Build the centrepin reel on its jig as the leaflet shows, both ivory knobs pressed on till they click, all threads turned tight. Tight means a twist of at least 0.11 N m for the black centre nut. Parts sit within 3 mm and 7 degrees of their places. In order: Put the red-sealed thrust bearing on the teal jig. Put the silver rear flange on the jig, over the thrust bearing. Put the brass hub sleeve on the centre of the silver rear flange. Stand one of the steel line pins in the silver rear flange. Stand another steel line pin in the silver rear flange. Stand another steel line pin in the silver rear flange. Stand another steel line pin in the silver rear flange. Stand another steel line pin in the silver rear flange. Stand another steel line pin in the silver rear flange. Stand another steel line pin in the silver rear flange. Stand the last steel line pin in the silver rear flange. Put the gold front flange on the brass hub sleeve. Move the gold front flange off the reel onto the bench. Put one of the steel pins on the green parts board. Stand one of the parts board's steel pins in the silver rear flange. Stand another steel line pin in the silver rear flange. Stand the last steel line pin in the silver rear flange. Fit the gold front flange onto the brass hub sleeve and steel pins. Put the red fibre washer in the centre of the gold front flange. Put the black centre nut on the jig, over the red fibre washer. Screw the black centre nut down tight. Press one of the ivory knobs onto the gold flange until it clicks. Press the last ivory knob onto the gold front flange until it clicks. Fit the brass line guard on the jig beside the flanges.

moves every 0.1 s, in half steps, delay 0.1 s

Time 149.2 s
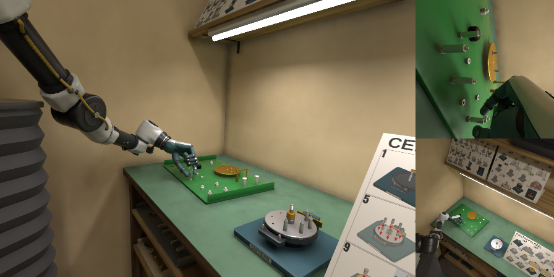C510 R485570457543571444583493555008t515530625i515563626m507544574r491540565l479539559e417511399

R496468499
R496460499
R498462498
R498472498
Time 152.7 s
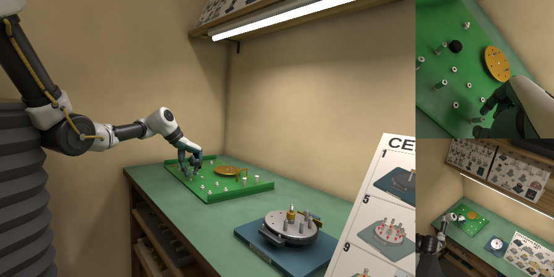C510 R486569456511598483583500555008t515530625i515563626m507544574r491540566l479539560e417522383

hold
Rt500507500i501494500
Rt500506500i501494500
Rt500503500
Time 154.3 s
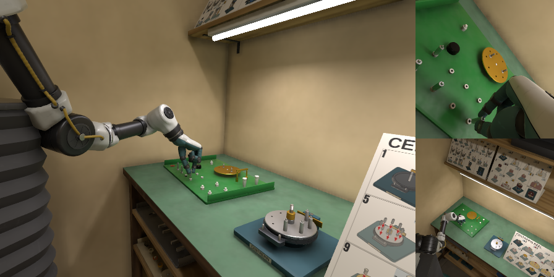C510 R487565455511598484584500555000t515539625i516556626m507545565r490541559l478541553e418523382

R570470415500516500500m500500499r500501499
R577480406500518500500
R579482405500518500500
R579484404500518500500
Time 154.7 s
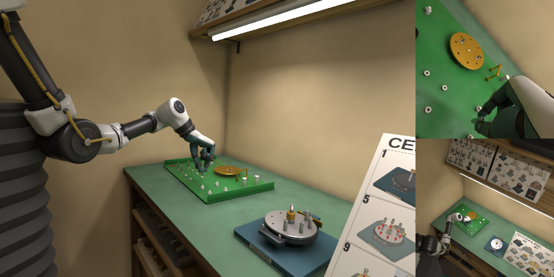C510 R501561439509598483589500545000t515539625i516557626m507545564r490542558l478541552e429525370

R579482405500518500500
R579484405500520500500
R579484405500518500500
R579484404498518500500
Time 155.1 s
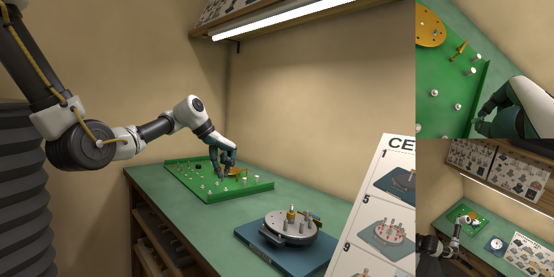C510 R516558421507598482594500534000t515539625i516557626m507545564r490542558l478541552e443524356

R579484404498518500500
R581484405500520498500
R581484405500520498500t502509497r500501500
R579484407500518500500
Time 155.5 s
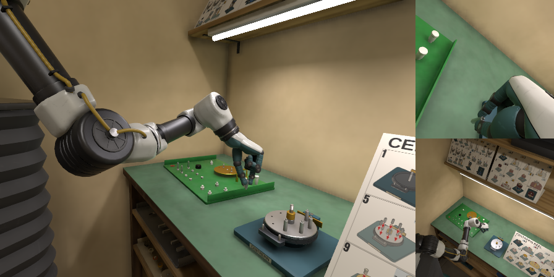C510 R532556402504598481598500522000t515539625i516557626m507545564r490542558l478541552e456517342

R579484405498518500500
R572488413498516500500
R563496422498514498500
R546504445500510498500
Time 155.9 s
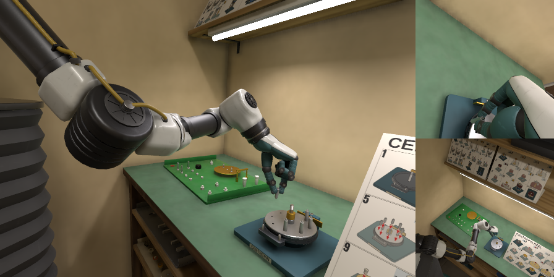C510 R548554384501598480599501510000t515538625i517556626m507545564r490542558l478541552e465508333

R524514470500506498500
R507516491
R498512498
R498504500
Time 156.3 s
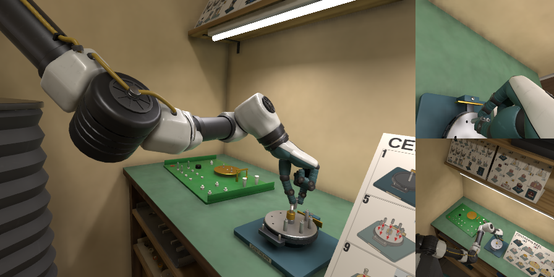C510 R552557378501598480600500506000t515538625i517556626m507545564r490542558l478541552e466508332

hold
hold
hold
R498498500
R500500500
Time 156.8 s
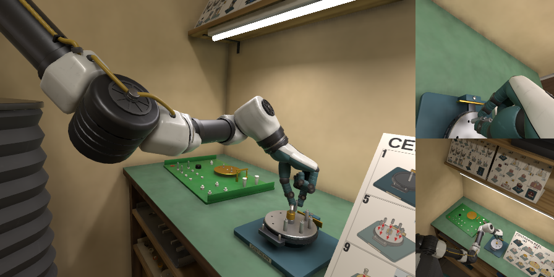C510 R553558378502598480600500507000t515538625i517556626m507545564r490542558l478541552e465508333

R500502500
R500502500
R498504500
R498504500
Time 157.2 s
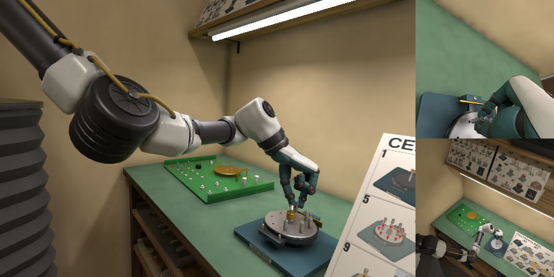C510 R553559378502598480600500506000t515538625i517556626m507545564r490542558l478541552e465508333

hold
hold
hold
R498498500
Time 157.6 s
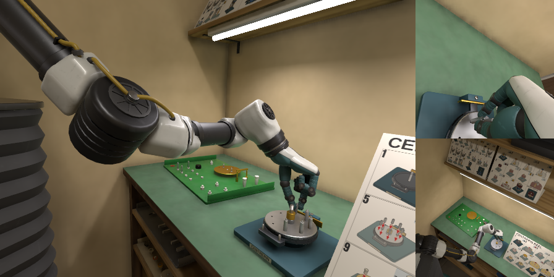C510 R553560378502598480600500507000t515538625i517556626m507545564r490542558l478541552e465508334

R498502500
R496504501
R496504501
Rt503509497i501489496
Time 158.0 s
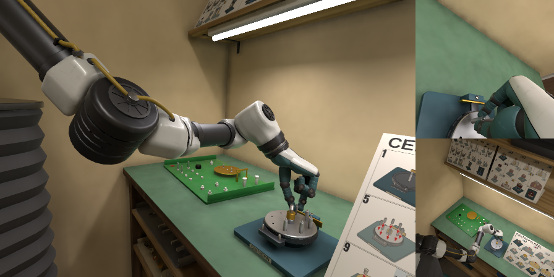C510 R553561378502598480600500507000t515538625i517556626m507545564r490542558l478541552e465509334

hold
R498496500
hold
Ri501491497
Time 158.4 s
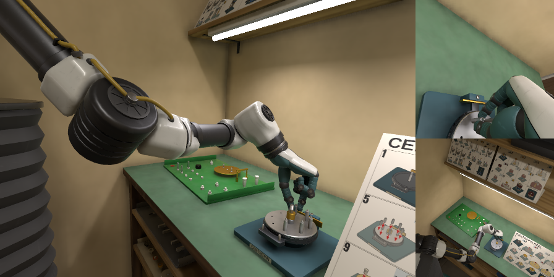C510 R553561378502598480600500507000t516537625i516555626m507545564r490542558l478541552e465509334

hold
hold
hold
Rt501506499i501495499
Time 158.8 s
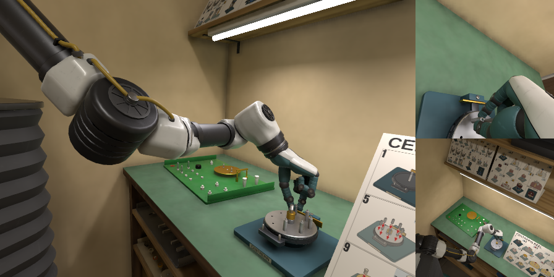C510 R553561378502598480600500507000t516537625i516555626m507545564r490542558l478541552e465509334

Rt500501500i500499500
Rt500498500i500502500
Rt500496499i499504499
Rt500494499i499507499m500500502r500499502l500500501
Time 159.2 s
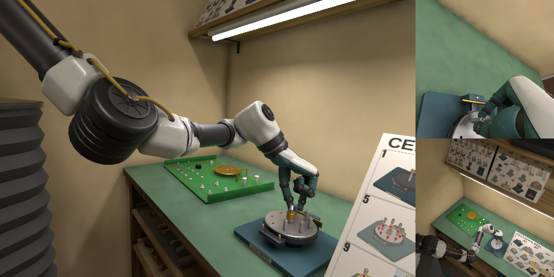C510 R553561378502598480600500507000t516536625i516557626m507545564r490542558l478541552e465509334

Ri499505499r500498504l500499504
Rt500498500m500498505r500499505l500499503
Rt499500500m500499504
Rr500500503l500500502
